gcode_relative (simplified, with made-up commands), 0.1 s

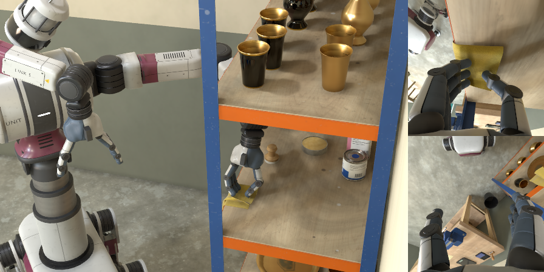R 458 43 258, 0 0 -100, 0 100 0, 126, tips 0 -75 145, 23 74 147, 0 74 147, -23 74 147. L 491 472 22, 11 -25 -96, 76 65 -8, 21, tips 0 21 146, 23 -17 146, 0 -18 147, -23 -18 146. Camera 1776 -242 1194, -76 35 -55, 45 89 -4

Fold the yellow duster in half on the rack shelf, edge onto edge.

T2 G91 G1 X-0.2 Y0.4 Z-0.2 A-0.2 B0.0 C0.1 S20.3
T2 M100 (thumb) 0.0 -1.1 -1.1
